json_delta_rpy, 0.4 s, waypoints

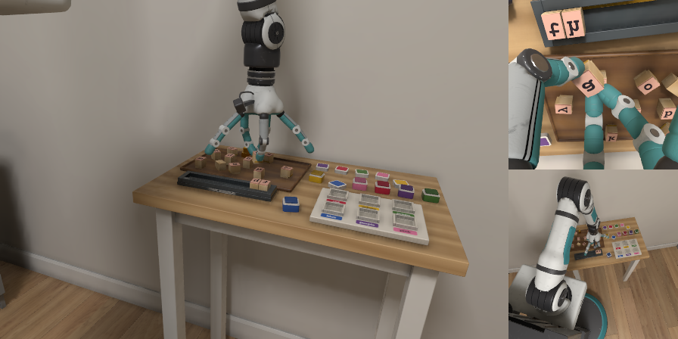R 553 -21 87, 0 0 -100, 54 84 0, 18, tips 0 -27 147, 112 -36 129, 7 10 147, -6 10 147, -112 -36 129. Base. Camera 18 -550 328, 66 66 -36, 72 -69 4

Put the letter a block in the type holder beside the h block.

{"arm": {"position": {"x": -38.0, "y": -7.3, "z": -13.3}, "rotation": {"roll": 0.4, "pitch": 0.1, "yaw": -23.9}, "grip": 0.02, "thumb": {"thumb_x": 0.0, "thumb_y": 13.1, "thumb_z": -5.6}, "index": {"index_x": -0.4, "index_y": 0.4, "index_z": 0.5}, "middle": {"middle_x": -4.7, "middle_y": -7.2, "middle_z": -5.0}, "ring": {"ring_x": 4.8, "ring_y": -7.9, "ring_z": -4.9}, "little": {"little_x": 0.4, "little_y": 0.4, "little_z": 0.5}}, "base": {"forward": 0.1, "left": 0.1, "turn_left": 0.0}}
